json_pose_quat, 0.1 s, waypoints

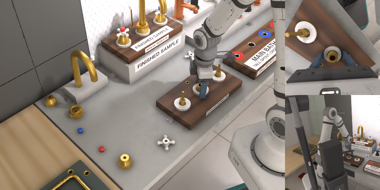R 150 -336 43, 0 1 -100, 31 95 1, 65. Base. Camera 620 414 894, -22 -67 -71, -94 34 -3
{"arm": {"position": [0.150, -0.336, 0.043], "rotation": [0.002, -0.156, -0.988, -0.003], "gripper": 0.065}, "base": [0.000, 0.000, 0.000]}

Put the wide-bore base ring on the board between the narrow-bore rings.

{"arm": {"rotation": [0.001, -0.149, -0.989, -0.003], "gripper": 0.068}, "base": [0.001, 0.000, 0.000]}
